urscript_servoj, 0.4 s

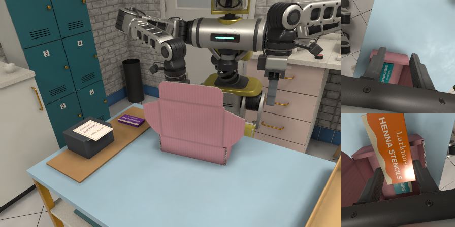R joints 111 20 -109 88 -70 80 -28, 465 -64 114, 0 0 -100, -100 -2 0, 50. L joints 127 45 -114 96 -68 88 -42, 464 222 208, 9 1 -100, 100 2 9, 41. Torso joints 360. Base. Camera 1130 250 534, -77 -39 -50, -42 91 -6
servoj([1.9319, 0.3550, -1.9038, 1.5414, -1.2186, 1.3940, -0.4937]) # right
rq_move(139) # right
servoj([2.2156, 0.7769, -1.9846, 1.6819, -1.1912, 1.5302, -0.7320]) # left
rq_move(160) # left
set_torso([0.360])
set_base([0.000, 0.000, 0.0000])

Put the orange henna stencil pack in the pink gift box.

servoj([1.8556, 0.0822, -1.8791, 1.3111, -1.2173, 1.3789, -0.4409]) # right
rq_move(159) # right
servoj([2.2139, 0.7779, -1.9854, 1.6834, -1.1921, 1.5280, -0.7316]) # left
